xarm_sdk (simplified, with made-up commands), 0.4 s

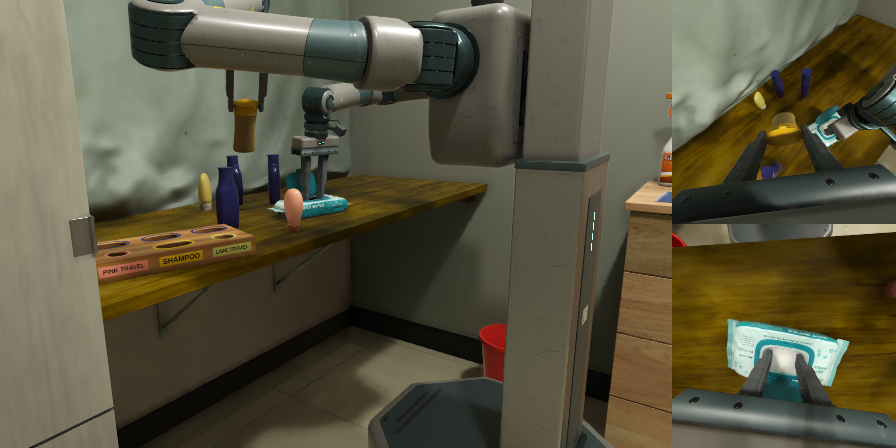R 530 9 800, 13 -3 -99, 20 98 0, 42. L 587 190 1047, 46 -33 -82, -58 -81 0, 63. Base. Camera -358 1064 1025, 59 -78 -22, -80 -61 -1
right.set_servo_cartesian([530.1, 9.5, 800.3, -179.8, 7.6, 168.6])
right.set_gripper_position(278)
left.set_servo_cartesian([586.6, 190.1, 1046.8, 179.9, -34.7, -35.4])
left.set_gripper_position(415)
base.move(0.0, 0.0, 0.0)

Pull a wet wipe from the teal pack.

right.set_servo_cartesian([529.8, 9.1, 792.0, -179.9, 7.5, 168.9])
left.set_servo_cartesian([586.5, 190.1, 1047.2, 180.0, -34.8, -35.4])
left.set_gripper_position(343)
